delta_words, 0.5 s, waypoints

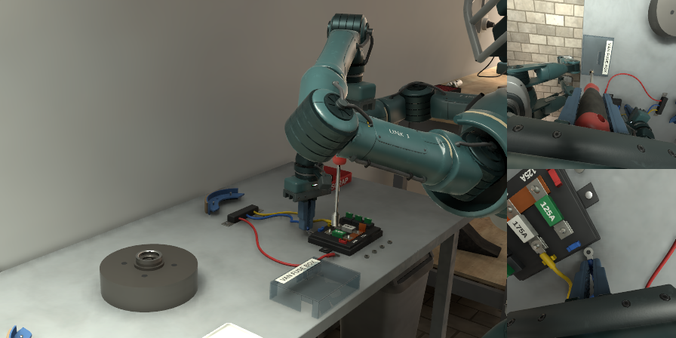R 140 622 1478, 0 100 0, -82 0 -58, 7. L 171 341 1199, 0 100 0, -69 0 73, 34. Base. Camera 652, 1 31 95, 100 -2 0

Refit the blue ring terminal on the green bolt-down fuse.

R right 28 up 27 near 19 ccw 12 close 7 L up 1 close 34 B500500500
